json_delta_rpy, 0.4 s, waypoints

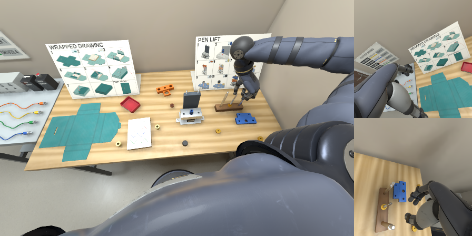R 363 -441 180, 9 8 -99, -74 -66 -12, 26, tips 15 26 124, 24 67 125, 6 67 125, -10 41 66, -22 39 60. L 507 341 459, 0 0 -100, -100 0 0, 96, tips 15 12 123, 23 -106 124, 6 -106 125, -10 -40 66, -21 -39 59. Base. Head -21 61. Camera 110 -25 643, 46 -18 -87, -36 -93 0

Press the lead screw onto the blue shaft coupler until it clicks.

{"right": {"position": {"x": 33.6, "y": -31.0, "z": -11.6}, "rotation": {"roll": 1.0, "pitch": -1.2, "yaw": -7.1}, "grip": 0.26, "thumb": {"thumb_x": 0.2, "thumb_y": 0.1, "thumb_z": 0.0}, "index": {"index_x": 0.0, "index_y": 0.1, "index_z": 0.0}, "middle": {"middle_x": 0.0, "middle_y": 0.5, "middle_z": 0.0}, "ring": {"ring_x": 0.0, "ring_y": 0.7, "ring_z": -1.5}, "little": {"little_x": 0.1, "little_y": 0.2, "little_z": -0.4}}, "left": {"position": {"x": 1.0, "y": 0.9, "z": -0.9}, "rotation": {"roll": 0.0, "pitch": 0.1, "yaw": 0.0}, "thumb": {"thumb_x": 0.0, "thumb_y": -0.3, "thumb_z": 0.1}, "index": {"index_x": -0.6, "index_y": -0.1, "index_z": -0.1}, "middle": {"middle_x": -0.4, "middle_y": 0.0, "middle_z": 0.0}, "ring": {"ring_x": -0.1, "ring_y": 0.3, "ring_z": 0.4}, "little": {"little_x": -0.4, "little_y": 0.3, "little_z": 1.4}}, "head": {"pan": 0.8, "tilt": -0.3}}
